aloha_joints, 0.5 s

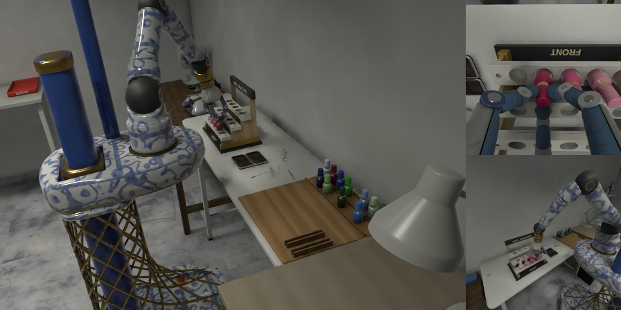R joints -69 43 -21 107 11 27 -15, 380 356 120, 19 -2 -98, 49 87 8, 14, tips 0 -16 146, 13 7 146, -13 7 146. Torso joints 580. Base. Camera -36 -1220 778, 25 85 -46, 94 -32 -9
[-1.209, 0.749, -0.367, 1.866, 0.188, 0.468, -0.266, 0.10, 0.000, -0.016, 0.146, 0.013, 0.007, 0.146, -0.013, 0.007, 0.146, 0.580, 0.000, 0.000, 0.000]

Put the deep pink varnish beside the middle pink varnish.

[-1.214, 0.731, -0.373, 1.868, 0.182, 0.484, -0.263, 0.19, 0.000, -0.024, 0.146, 0.020, 0.011, 0.146, -0.020, 0.011, 0.146, 0.580, 0.000, 0.000, 0.000]
